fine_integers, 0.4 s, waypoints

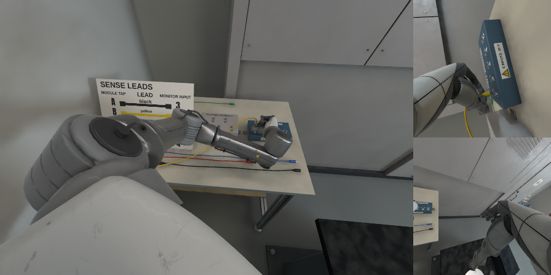R 544 -144 558, 0 0 -100, 100 0 0, 104, tips 9 -10 133, 25 112 135, 7 113 135, -11 113 131. L 688 321 75, 7 85 -52, -100 6 -3, 0, tips 18 -39 122, 19 -61 123, 7 -48 67, -11 -47 60. Base. Head 46 51. Camera 110 55 707, 44 46 -77, 72 -70 0
54393,-14391,55788,-22208,-22211,32,10370,877,-989,13310,2490,11225,13492,653,11268,13535,-1138,11308,13135,68817,32050,7483,-15479,16238,8415,0,1778,-3897,12193,1902,-6073,12333,696,-4847,6727,-1095,-4727,5984,0,0,0,7986,8823

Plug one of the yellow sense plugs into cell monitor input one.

54361,-14421,55799,-22214,-22217,27,10370,878,-985,13311,2491,11221,13493,655,11266,13535,-1140,11305,13136,68816,31918,6488,-15479,16248,8404,0,1880,-5107,11694,2118,-5104,11793,693,-4848,6741,-1094,-4724,5991,-10,-4,-6,7978,8824
